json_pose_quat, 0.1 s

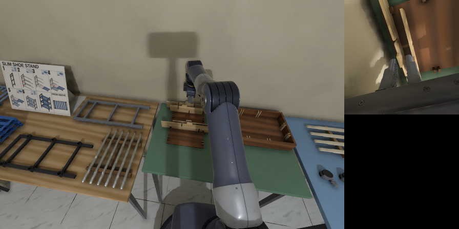R 712 161 105, 11 0 -99, -99 0 -11, 18. Base. Camera 20 166 718, 67 10 -74, 15 -99 0
{"arm": {"position": [0.712, 0.161, 0.105], "rotation": [0.038, -0.705, 0.707, -0.036], "gripper": 0.018}, "base": [0.000, 0.000, 0.000]}

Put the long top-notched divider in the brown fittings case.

{"arm": {"position": [0.713, 0.161, 0.105], "rotation": [0.038, -0.706, 0.706, -0.037]}, "base": [0.000, 0.000, 0.001]}
